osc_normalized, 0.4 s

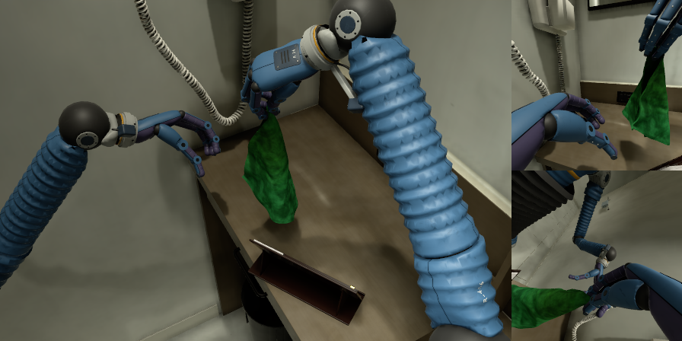R 678 -206 338, 35 24 -90, -40 91 9, 0, tips 15 35 144, 25 47 143, 6 47 142, -10 42 137. L 670 -67 191, -2 -72 -70, -97 19 -17, 42, tips 15 -13 144, 23 -69 142, 6 -70 142, -10 -70 138. Camera 52 -406 846, 66 25 -71, 31 -95 -5

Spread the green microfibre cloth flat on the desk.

[-0.273, 0.064, 0.091, -0.047, 0.197, 0.099, 1.00, 0.000, 0.000, 0.000, 0.000, 0.000, 0.000, 0.000, 0.000, 0.000, 0.000, 0.000, 0.000, -0.302, 0.028, -0.024, 0.003, 0.154, -0.258, 0.29, 0.000, 0.000, 0.000, 0.000, 0.000, 0.000, 0.000, 0.000, 0.000, 0.000, 0.000, 0.000]
